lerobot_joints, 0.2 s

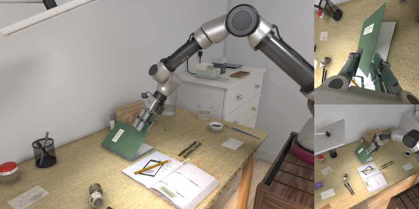R joints -18 44 87 45 31 -10, 919 173 119, 28 47 -84, -6 -86 -51, 32. Camera 250 882 563, 60 -73 -33, -77 -63 1
{"j1.pos": -17.7, "j2.pos": 43.9, "j3.pos": 86.7, "j4.pos": 44.9, "j5.pos": 31.1, "j6.pos": -10.0, "grip.pos": 29}

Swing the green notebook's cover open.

{"j1.pos": -24.4, "j2.pos": 41.0, "j3.pos": 88.9, "j4.pos": 32.6, "j5.pos": 23.7, "j6.pos": 5.6, "grip.pos": 29}
